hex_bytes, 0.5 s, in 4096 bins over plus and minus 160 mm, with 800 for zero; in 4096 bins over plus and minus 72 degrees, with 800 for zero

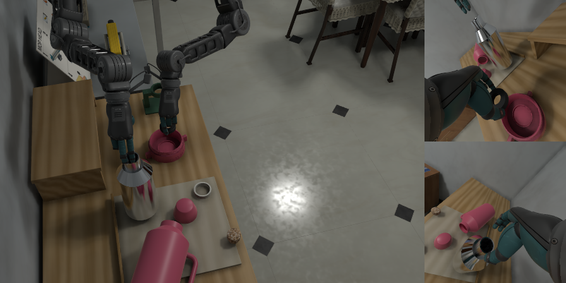R -228 937 793, 0 100 0, 8 0 -100, 65, tips 15 8 125, 24 87 126, 6 89 125, -10 40 65. L -153 1111 1043, -1 100 0, 2 0 100, 32, tips 15 -15 124, 15 -78 125, 6 -45 63, -10 -42 56. Base. Camera 1263, 0 75 66, 100 0 0

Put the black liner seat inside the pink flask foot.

8168098008077FC80643A8008008008008008008008008008008008008A48D6A748017FA838D49800800800800800800800800800800800800800800800
